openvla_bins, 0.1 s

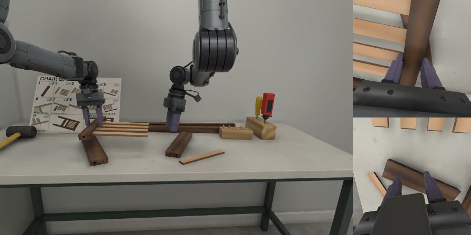R -21 36 857, -18 96 20, -34 -25 90, 50. L -339 19 853, 3 97 25, -99 6 -9, 39. Base. Camera 349, 4 -97 -25

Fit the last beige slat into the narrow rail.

144 133 123 128 122 127 135 128 128 128 128 128 128 0 128 128 128
